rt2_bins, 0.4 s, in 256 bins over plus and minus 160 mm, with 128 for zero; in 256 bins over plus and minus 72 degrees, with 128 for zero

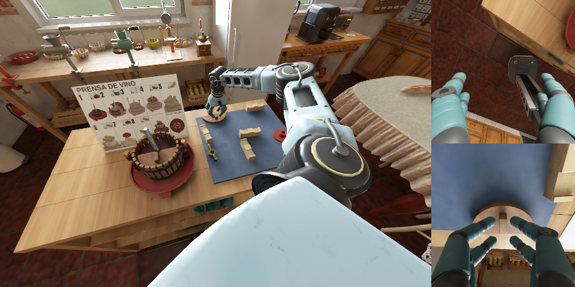R 550 -482 66, 15 -7 -99, 42 91 0, 22, tips 18 -19 131, 19 19 131, -19 19 131, -19 -19 131. L 328 307 345, 0 0 -100, 0 -100 0, 112, tips 19 66 131, 19 -66 131, -19 -66 131, -19 66 131. Base. Head -44 52. Camera 107 -53 584, 44 -43 -79, -69 -72 0

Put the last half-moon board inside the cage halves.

0 129 128 118 128 128 128 236 128 132 128 128 124 128 128 124 128 128 131 128 128 128 128 128 128 128 0 128 128 128 128 128 128 128 128 128 128 128 128 128 128 128 128 128
